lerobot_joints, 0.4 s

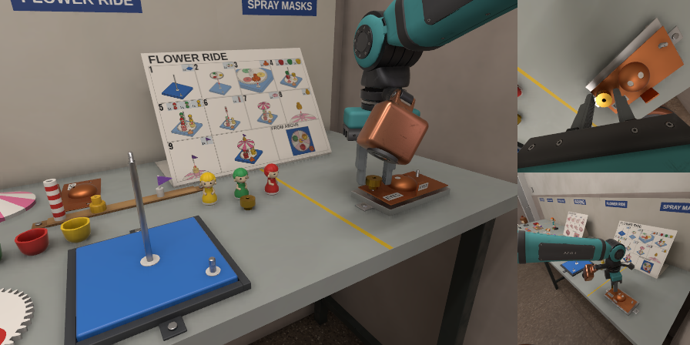R joints 10 11 99 0 70 -162, 738 -121 46, 0 0 -100, -47 -88 0, 34. Camera 347 283 263, 85 -39 -36, -43 -90 -3
{"j1.pos": 10.2, "j2.pos": 10.5, "j3.pos": 99.3, "j4.pos": 0.2, "j5.pos": 69.9, "j6.pos": -162.2, "grip.pos": 31}

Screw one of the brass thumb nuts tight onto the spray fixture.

{"j1.pos": 10.2, "j2.pos": 10.6, "j3.pos": 99.3, "j4.pos": 0.2, "j5.pos": 70.0, "j6.pos": -168.2, "grip.pos": 0}
